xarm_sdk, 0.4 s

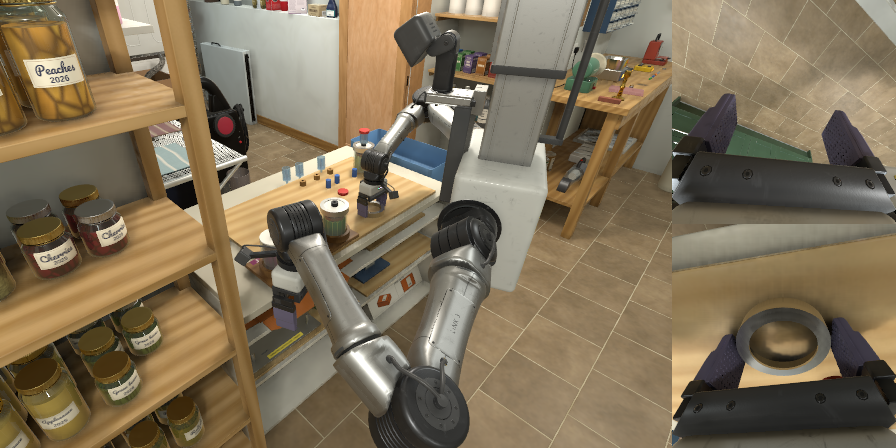R 374 -237 30, 0 0 -100, 34 94 0, 94. L 299 449 223, 0 0 -100, 0 -100 0, 94. Base. Camera 33 917 756, 32 -77 -56, -92 -38 0
right.set_servo_cartesian([373.6, -237.0, 29.8, 179.8, 0.0, 160.1])
right.set_gripper_position(850)
left.set_servo_cartesian([299.2, 448.6, 223.1, 180.0, 0.0, 0.0])
left.set_gripper_position(850)
base.move(0.0, 0.0, 0.0)

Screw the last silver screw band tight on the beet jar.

right.set_servo_cartesian([374.2, -236.8, 26.5, 179.8, 0.0, 160.5])
right.set_gripper_position(678)
base.move(0.0, 0.1, 0.0)
